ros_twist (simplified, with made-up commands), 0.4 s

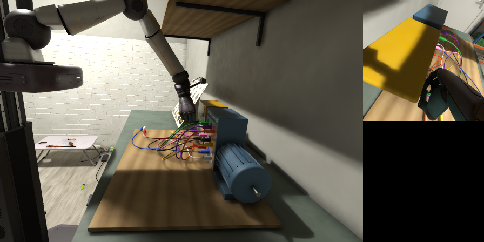R 625 234 904, 29 25 -92, 6 -97 -24, 0, tips 17 37 105, 19 56 108, 7 45 63, -10 43 56, -22 42 51. Base. Camera 557 -652 1154, 1 97 -26, 100 1 6

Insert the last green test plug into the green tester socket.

twist: {linear: {x: -0.011, y: 0.002, z: -0.001}, angular: {x: 0.00, y: 0.00, z: 0.00}}
gripper: {position: 0.000}
thumb: {thumb_x: -0.008, thumb_y: -0.039, thumb_z: 0.034}
index: {index_x: -0.013, index_y: 0.036, index_z: 0.039}
middle: {middle_x: 0.000, middle_y: 0.000, middle_z: 0.000}
ring: {ring_x: 0.000, ring_y: 0.000, ring_z: 0.000}
little: {little_x: 0.000, little_y: 0.000, little_z: 0.000}
cmd_vel: {linear: {x: -0.001, y: 0.000}, angular: {z: 0.001}}
